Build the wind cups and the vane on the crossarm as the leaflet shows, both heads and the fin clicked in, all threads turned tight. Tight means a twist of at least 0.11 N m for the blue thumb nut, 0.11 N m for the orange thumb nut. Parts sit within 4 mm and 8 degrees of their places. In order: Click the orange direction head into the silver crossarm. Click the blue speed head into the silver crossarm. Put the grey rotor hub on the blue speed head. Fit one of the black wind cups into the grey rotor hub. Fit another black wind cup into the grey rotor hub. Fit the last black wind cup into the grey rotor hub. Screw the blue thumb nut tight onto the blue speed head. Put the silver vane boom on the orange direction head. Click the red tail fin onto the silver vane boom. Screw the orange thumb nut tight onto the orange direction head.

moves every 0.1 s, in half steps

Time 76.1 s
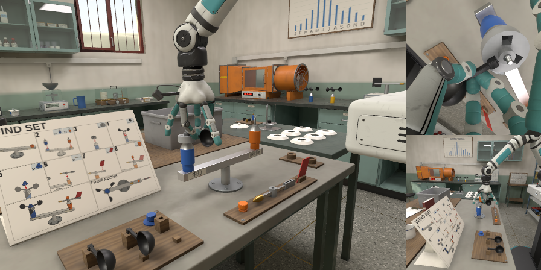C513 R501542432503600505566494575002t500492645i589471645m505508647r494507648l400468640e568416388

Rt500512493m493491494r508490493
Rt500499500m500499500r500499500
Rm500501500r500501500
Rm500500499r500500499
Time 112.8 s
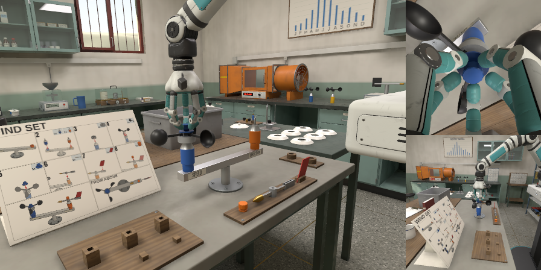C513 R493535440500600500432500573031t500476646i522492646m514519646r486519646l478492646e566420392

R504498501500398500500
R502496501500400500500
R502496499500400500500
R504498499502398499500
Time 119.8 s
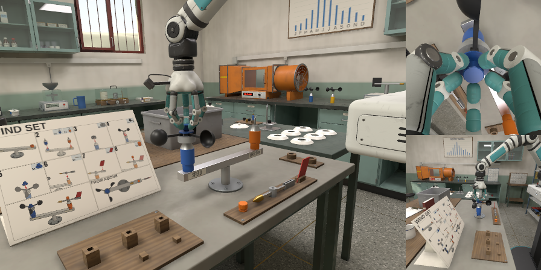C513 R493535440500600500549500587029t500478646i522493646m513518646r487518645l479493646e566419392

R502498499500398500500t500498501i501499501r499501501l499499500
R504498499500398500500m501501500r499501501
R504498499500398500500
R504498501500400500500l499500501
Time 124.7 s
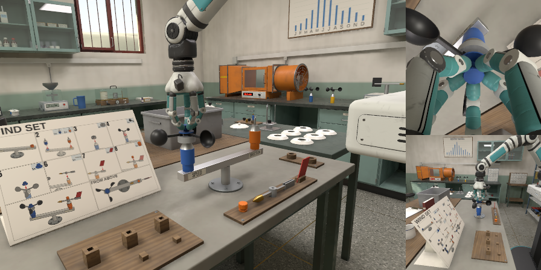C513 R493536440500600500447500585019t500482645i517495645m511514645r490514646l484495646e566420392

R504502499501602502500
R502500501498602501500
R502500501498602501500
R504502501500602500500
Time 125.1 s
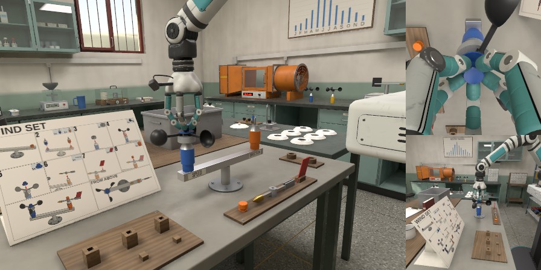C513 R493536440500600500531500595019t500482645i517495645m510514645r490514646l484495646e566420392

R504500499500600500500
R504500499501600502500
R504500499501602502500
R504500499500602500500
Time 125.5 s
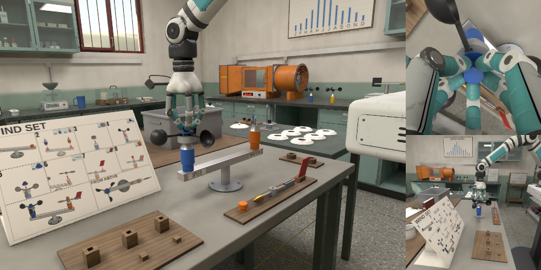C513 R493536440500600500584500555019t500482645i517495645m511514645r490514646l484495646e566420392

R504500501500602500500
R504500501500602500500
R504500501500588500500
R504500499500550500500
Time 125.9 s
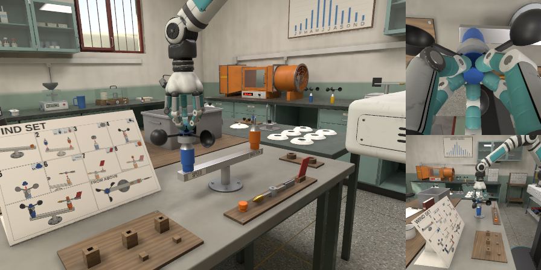C513 R493536440500600500597500475019t500482645i517495645m510514645r490514646l484495646e566420392

Ri482505490
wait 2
R504498501t500508496i488503494m492491494r508490493l513504493
R504496501t500502499i497501499m498498499r502498499l503501499
Rt500499500i501500500m500501500r500501500l499500500
R504496499501492502500
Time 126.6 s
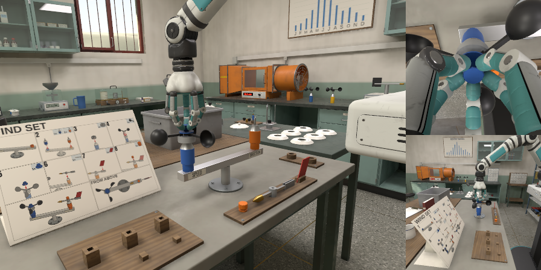C513 R493536440500600500595500469022t500481646i518494646m511515646r489515646l483494646e566420392

R502498499501456502500t500499499i501500499m500501499r500500499l500500499
R502498499500416500500m501501499r500500499l500500499
R502496499500398500500t500498500i501499500m502501500r499502500l498500500
R502496499500396500500i501499500r499502500l498500500
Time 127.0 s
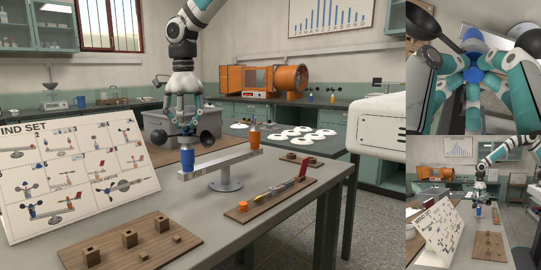C513 R493536440500600500598500521025t500480645i519494645m512517645r488516646l482494646e566420392

R504496501500396500500t500499500
R504498501500394500500m500501500
R504498499500394500500t500499500i502499500m501502500r499502500l498499500
R502498499500396500500t500498502i502499501m501502501
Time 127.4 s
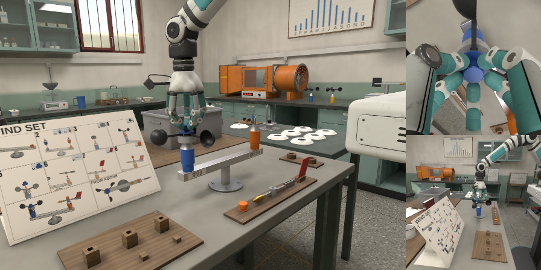C513 R493536440500600500561500579027t500479645i520494646m513517646r487517646l480494646e566420392

R502498499500396500500r499502501l498499501
R502498499500394500500
R504498499500394500500t500499500i501500500
R504498501500396500500l499500500
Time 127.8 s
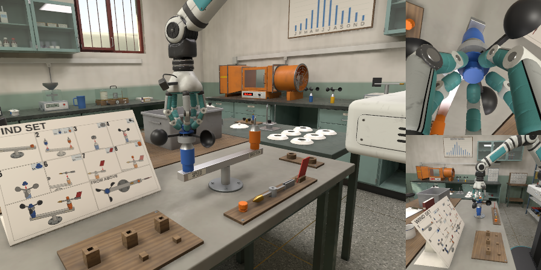C513 R493536440500600500475500597031t500477647i522493646m514519647r486519647l478493647e566420392

R504498501500396500500
R502498499500402500500t500502500i499500500m499499500r501498500l502501500
R502498499500440500500t500505500i496501500m497496500r503495500l505502500
R502498499500480500500
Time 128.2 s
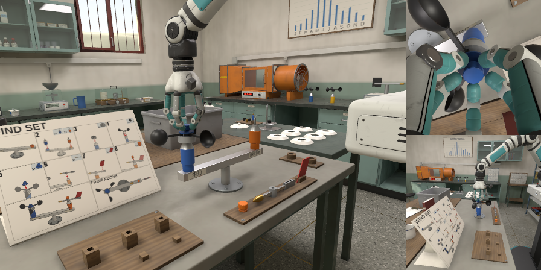C513 R493536440500600500422500562028t500478647i522493646m513518647r487518647l479493647e566420392

Rt500505500i496501500m497496500r503495500l506502500
Rt500504500i496501500m497497500
Rt500503499i497501499m498497498r503496498l505501498
R504498499t500508496i490503495m493491494r508490493l512504493
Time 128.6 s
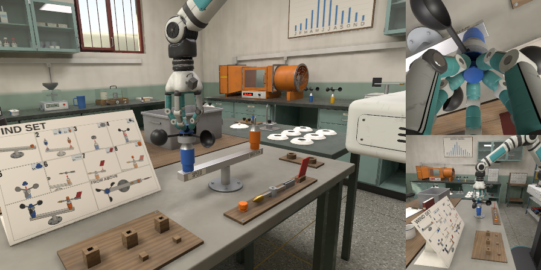C513 R493536440500600500421500561021t500481647i518494647m511515647r489515647l482494647e566420392

Rt500510493i487504492m491488491r510487490l515505490
R504498499501506502500t500510494r509487491l514505491
R504498499501542502500
R504498499500582500500
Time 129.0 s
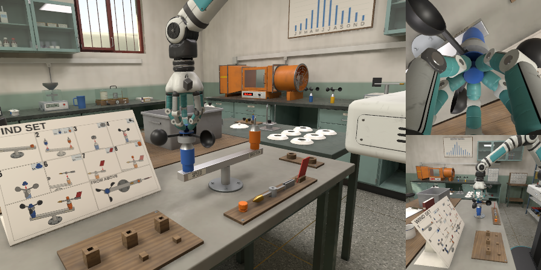C513 R493536440500600500436500577019t500482646i517494646m511514646r490515646l484495646e566419392

R502500499500600500500i487504493m491488492r508486491l514505492
R502500499500602500500t500512494i484505491m489486490r510484489l517505490
R504500499500602500500t500514492i482506489m488485488r511482487l519506488
R504502499500604500500
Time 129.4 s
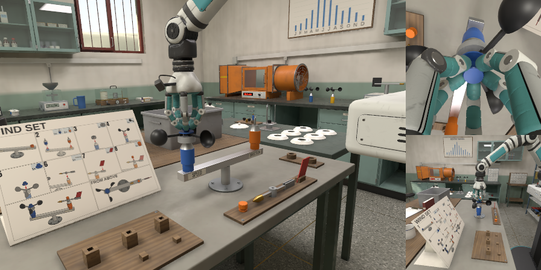C513 R493536440500600500509500600019t500482646i517494645m511513646r490514646l484495646e566420392

R502502499501604502500r511483488
R502500499501602502500m488485489
R504500499498602501500
R504500499498602501500
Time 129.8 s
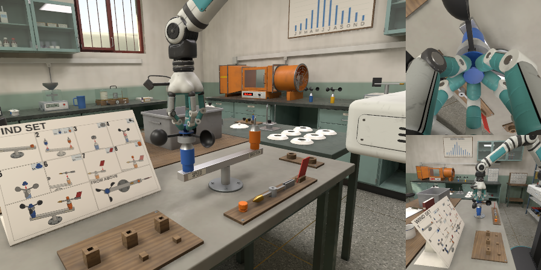C513 R493536440500600500577500564019t500482646i517494645m511513646r491514646l484495646e566420392

R502500499500580500500
R502500501500538500500
R504500501501510502500i484509489m484488489r508481488l520501489
hold
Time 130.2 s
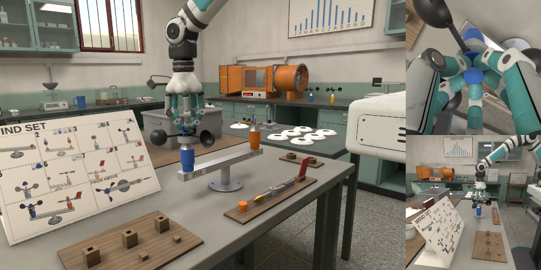C513 R493536440500600500591500542019t500482646i516492645m513512645r492515646l483497646e566420392

R504500499500500500500i485511490m483489489l520499489
R502500499500516500500r506480489
R502500499500546500500
R504500499500550500500i485511490m482489489r506480488l521498489
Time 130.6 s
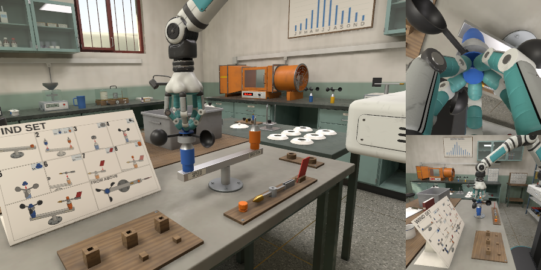C513 R493536440500600500596500527019t500482646i516492645m513512645r492515646l483497646e566420392

R504500501500528500500
Ri485512489
hold
Ri486513489m481490488r505479488l521496488
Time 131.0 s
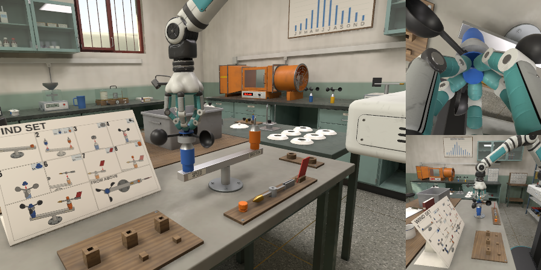C513 R493536440500600500599500515019t500482646i516493645m512512645r492515646l483497646e566420392

Rt500507496i492506495m491494495r504490495l511499495
Rt500501500i500500501m500499500r501500500l500501500
Rt500499500i501500500m501500500r500501500l499500500
Rm500501500
Rt500499499i501500499r499500499l500499499
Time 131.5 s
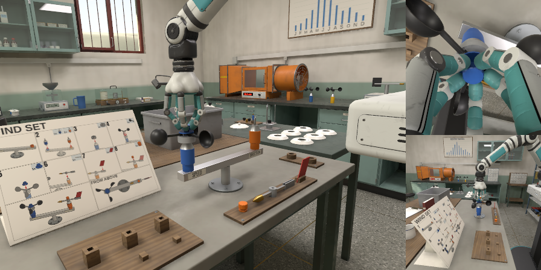C513 R493536440500600500599500514022t500480646i518492645m514513646r491517646l481497646e566420392

Rm500501500l499499500
Rt500495500i505499500m502505500r496503500l495497500
Rt500493500i507500501m503508500r494505500l493496500
R502498499t500495500m502507500l495496500
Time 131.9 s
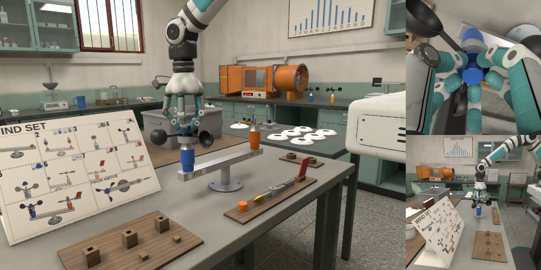C513 R493537440500600500599500515033t500475646i522491646m516518646r487520646l477494646e566420392

Rt500498501i503501501m500504501r497502501
R504492499
R504482499r499500501
R504468499
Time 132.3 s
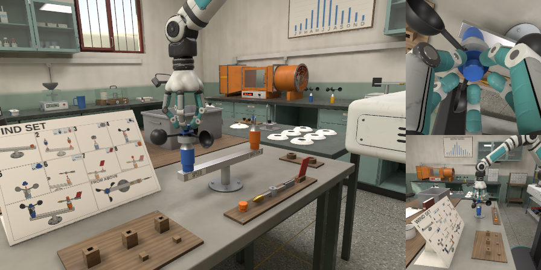C513 R493534440500600500599500515036t500474647i524492646m515521647r485521647l475492646e566419392

R502454499
R502452499
R502462499
R504478499
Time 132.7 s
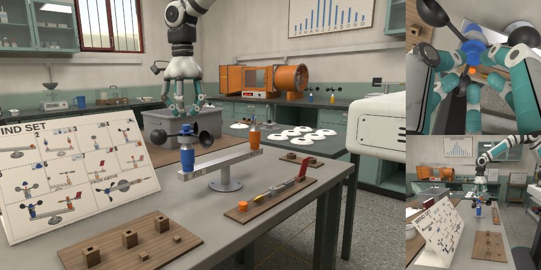C513 R493526440500600500599500515036t500474647i524492646m515521647r485521647l475492646e569416390

hold
hold
hold
Rt500497501i505499502m502503501r498502501l496498502
Rt500481505i520494505m511515505r489515505l478493506
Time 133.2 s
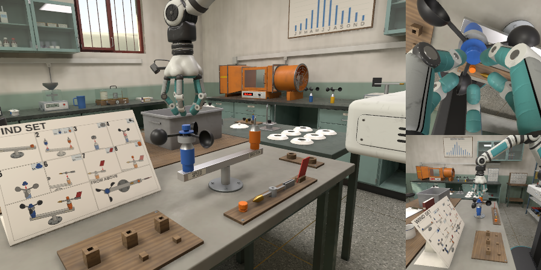C513 R493525440500600500599500515037t500474647i525492647m516521647r485521647l474492646e569416390

Rt500459505i559481501m524534505r476533505l449483504
Rt500446500i577475485m532544500r468544500l432478491
Rt500458495i565479479m527538495r472538495l441481483
Rt500474494i537488480m517523494l464488483
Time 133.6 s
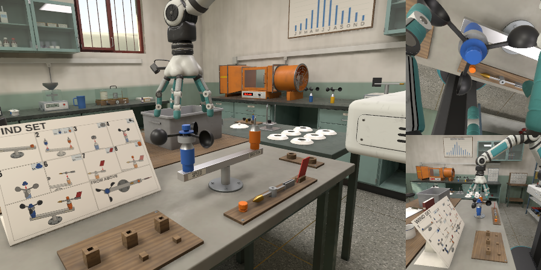C513 R493525440500600500599500515149t500417649i603467637m548566649r452567649l404469642e569416390

Ri516495488l485495491
Rl489496491
Ri503499497l491497493
R504494501501500504500t500507500m499499500r501499500l492498494
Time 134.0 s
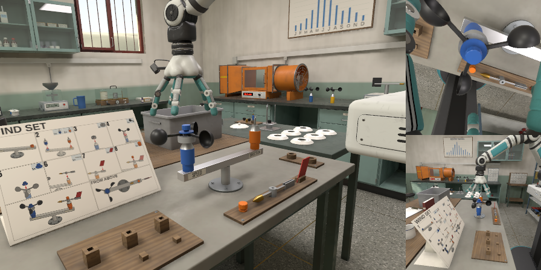C513 R493525440500600500599500515158t500410647i611464631m553572647r447572647l389464631e569416390

R510484499508496514500t500511500m497496500r503496500
R520476498518488524500t500512500m495493500r505493500l499500499
R541476496527470527500t500509499m494492499r506492499
R560484497532450524500t500507499m494492499r506492499
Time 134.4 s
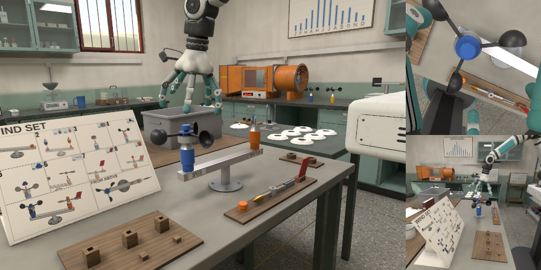C513 R496522440484598512596512527143t500423647i611464631m548565647r452565647l388464630e580408384

R575496498534436515500t500505500m494492500r506492500
R581508498535430506500t500504500m494492500r506492500
R585516499536430495500t500505500m494491500r507491500
R585520499536430487500t500506500m493491500r507491500
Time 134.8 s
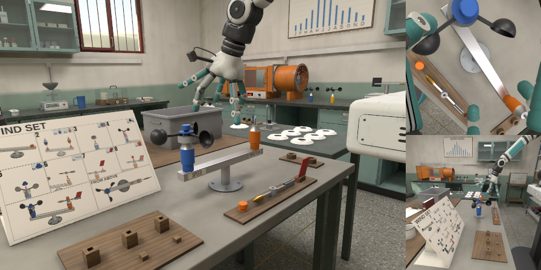C513 R515523440469591526563500577119t500431646i611464631m539554647r461554647l389464631e595401376

R585520497532428482500t500507500m493491500r507491500
R585522499526430475500t500507500m493491500r507491500
R582524500522432470500t500507500m493491500r507490500
R578530501517434468500t500508500m493491500r507490500
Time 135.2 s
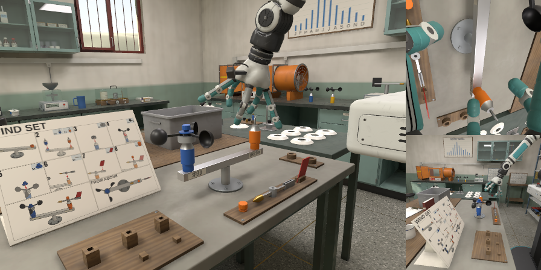C513 R533529439471592527513476596095t500439646i611464631m531543647r469543647l389464631e602399373

R573538501509436468500t500508500m493490500r507490500
R569546500504438465500t500508500m493490500r507490500
R568562502496438466500t500509500m493490500r507490500
R568584502487438464500t500510500m493490500r507490500
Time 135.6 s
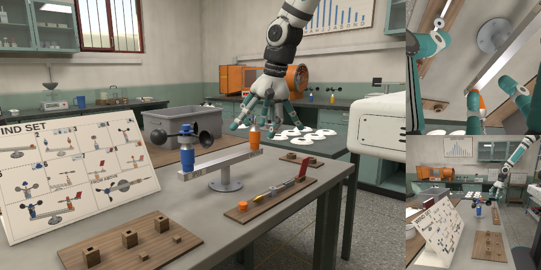C513 R549541439485597516461479590069t500450647i611464631m523532647r477531647l389464631e600400378

R556602504479448467500t500511500m493490500r507491500
R539612503475462472500t500511500m497495500r503495500
R523610501482478482500t500511500m497496500r503496500
R513598500494490494500t500511500
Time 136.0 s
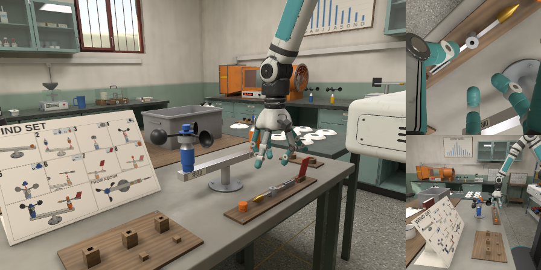C513 R556566440500600499438500578049t500464647i611464631m518525647r482524647l389464631e586412399

R506572498t500501499m498497499r502497499
R504544499t500501500m499499500r500499500
R502522499t500502500
hold
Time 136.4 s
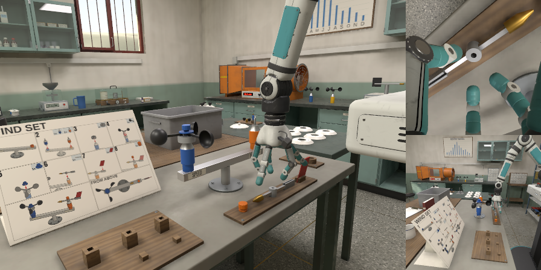C513 R557575439500600500437500578044t500467646i611464631m517523647r483523647l389464631e581419407

Rt500505500
Rt500504498i501499499m497496498r503497498l499499499
Rt500500501i502499498m499499499r501499499l498499498
R501506498500498500500t500502501m499498500r502498500
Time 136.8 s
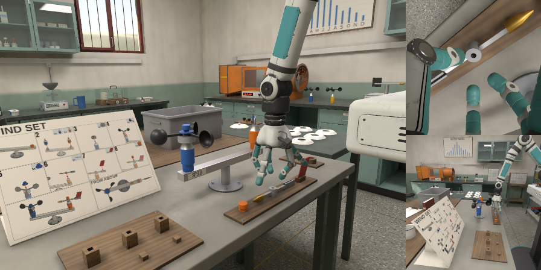C513 R557575439500600500437500578039t500470646i612463630m515521646r484521646l388464630e581419407

R503520495500494500500t500503501
R503536495t500502499m500499500
R501548498500498500500t500508496i498501501m495494497r504494497l501500501
R502544499t500501500i500501500m499500500r500499500l500500499
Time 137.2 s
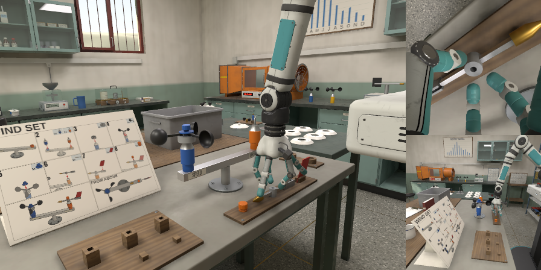C513 R556584439500600500435501576031t500476645i611464631m514519645r486519645l388463630e577424411

R502532499t500505498i499500501m497497498r503496498l501500501
R504518499t500497502i503499497m501501501r500501501l499500499
Rt500501501m499498501r502498501
Rt500504502m497495502
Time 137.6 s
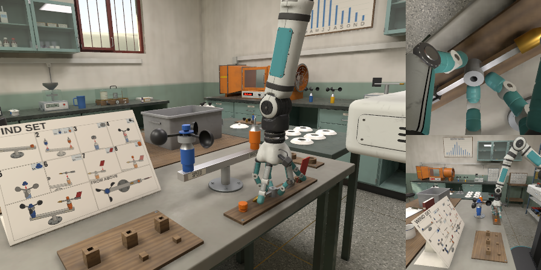C513 R557588439500600500435500576030t500476646i610464632m513518646r487518646l389464631e576428414

Rt500509501m498497501r502497501
Rt500505500m497496500r503496500
Rt500503499
Rt500507495i501500499m495492495r504494496l499500499
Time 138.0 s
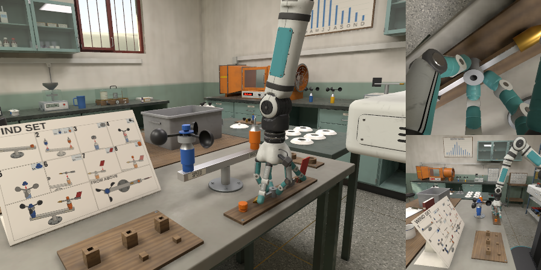C513 R557587439500600500435500576021t500482647i610464632m511515647r489515647l389464631e576428414

Rt500515491i498501501m491487491r508489492l502501502
Rt500520487i495501504m488484488r511485488l505502504
Ri494502504m489485490r510486490l507502505
R502488499i496501503l507502505
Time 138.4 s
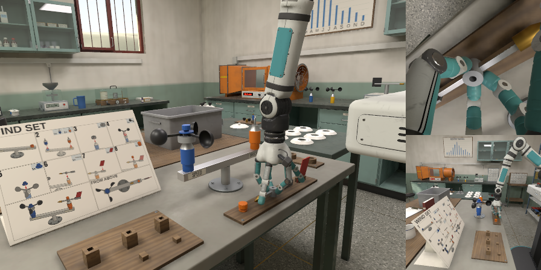C513 R557587439500600500435500576018t500484645i601467639m510513646r490515646l396466636e576428414

R502476499t500515492i498501502m492488493r507488493l506502504
R502452506t500512493m493490494r505490494l506502504
R501426518i500500499l507502504
R499408538t500514492m492489493r507488493l507502504
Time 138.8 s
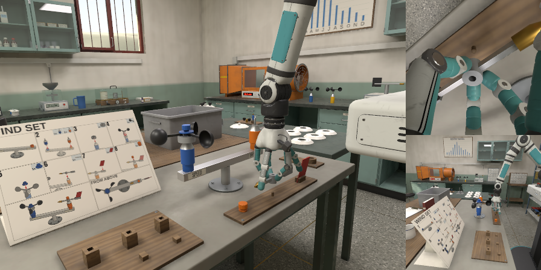C513 R556577441500600500435500576018t500483646i600468640m510513646r490515646l402468640e580421409

R498404555500498500500t500517490i498501501m491488491r508487491l507502504
R498404570t500519489i494502504m490486490r509485490l506502503
R499408578i493502504l505502502
R496412583500498500500i495501503
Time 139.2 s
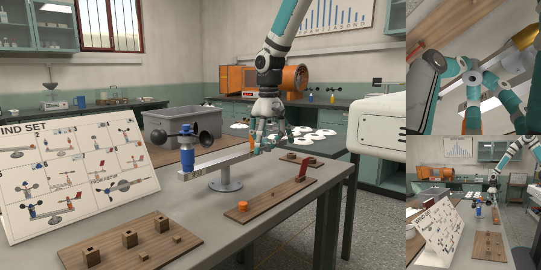C513 R556557455500600500434500575017t500484646i595469643m509513646r490514646l410471644e589413403

R496416583
R496418585i498501501
R497418587
R497424587
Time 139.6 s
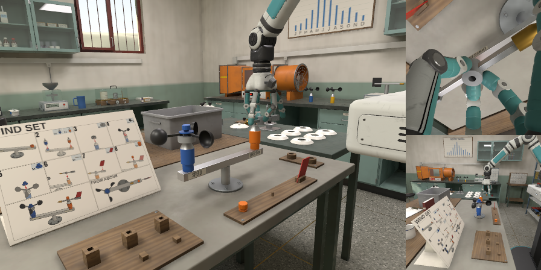C513 R554536477500600500434500575017t500484646i591470645m509513646r490514646l411471645e592412404

R496430585502498499500
R497450574
R498474557i499500500
R500498534
